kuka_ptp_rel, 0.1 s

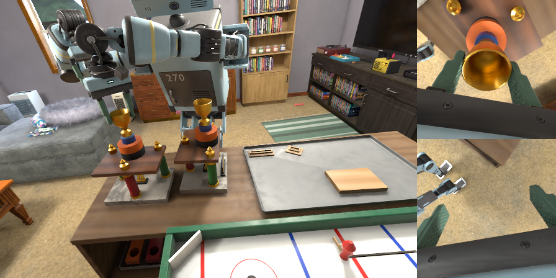R joints 98 61 -36 128 109 -111 8, 361 -266 1139, 12 23 -97, 88 -47 0, 110. L joints 122 -6 -83 49 93 -100 -71, 575 -43 1076, 1 0 -100, 80 -60 1, 57. Torso joints 439. Base. Camera 1038 363 1301, -82 -25 -52, -23 97 -10

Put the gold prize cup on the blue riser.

L: PTP_REL {A1 -0.30, A2 0.01, A3 0.63, A4 0.06, A5 -0.57, A6 -0.28, A7 -11.42}
L: GRIP(53.2)
